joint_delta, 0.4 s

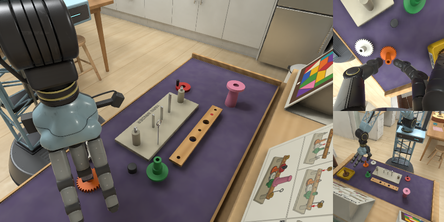R joints 26 39 -2 102 2 39 6, 657 -303 887, 1 0 -100, 82 -57 0, 26, tips 0 -26 176, 30 123 159, 0 23 178, -30 124 157. Torso joints 491. Camera 934 -464 1277, -35 67 -65, 87 49 4

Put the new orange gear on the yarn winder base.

R500510500501501487499502t500499500i500501499m500501500r500500499
